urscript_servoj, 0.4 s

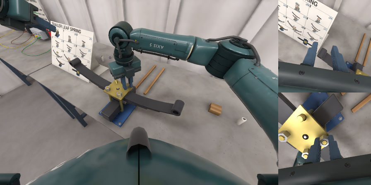R joints 89 5 -84 81 -91 96 46, 447 50 151, -1 0 -100, 51 -86 0, 18. L joints 91 70 -61 106 -102 74 26, 543 334 351, 74 -14 -66, -18 -98 0, 32. Torso joints 406. Base. Head 0 48. Camera 107 0 482, 67 0 -74, 0 -100 0
servoj([1.5609, 0.0814, -1.4687, 1.4206, -1.5889, 1.6760, 0.8044]) # right
rq_move(213) # right
servoj([1.5840, 1.2192, -1.0645, 1.8584, -1.7876, 1.2935, 0.4521]) # left
rq_move(180) # left
set_torso([0.406])
set_base([0.000, 0.000, 0.0000])
set_head([-0.0015, 0.8386])

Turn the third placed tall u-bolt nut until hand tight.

servoj([1.5588, 0.0745, -1.4660, 1.4151, -1.5991, 1.6729, 1.7180]) # right
rq_move(254) # right
servoj([1.5836, 1.2187, -1.0648, 1.8567, -1.7874, 1.2927, 0.4509]) # left
set_base([0.000, 0.000, -0.0002])
set_head([-0.0017, 0.8363])
